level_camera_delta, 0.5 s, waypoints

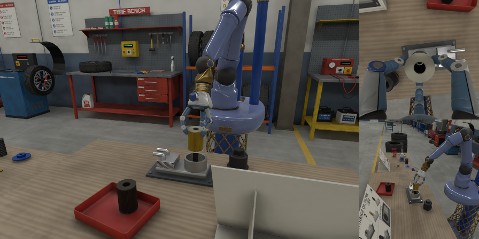R 59 299 787, -15 93 -35, -60 19 77, 53, tips 0 -34 145, 31 18 146, -29 18 146. Camera 475, 0 30 95, 100 1 0

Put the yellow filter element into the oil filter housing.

R500535502500500500485t500524490i467478482m532483482
